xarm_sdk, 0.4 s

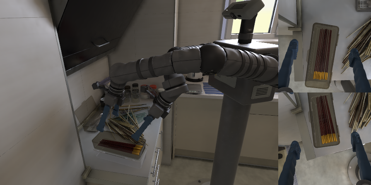R 604 163 205, 46 -31 -83, -55 -83 0, 124. L 743 72 211, 28 -19 -94, -55 -83 0, 124. Camera 731 811 654, -17 -90 -39, -98 21 -5
right.set_servo_cartesian([603.9, 162.9, 204.8, 179.9, -34.0, -33.6])
right.set_gripper_position(849)
left.set_servo_cartesian([743.0, 72.2, 211.0, 179.9, -20.0, -33.6])
left.set_gripper_position(850)

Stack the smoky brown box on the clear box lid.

finish()
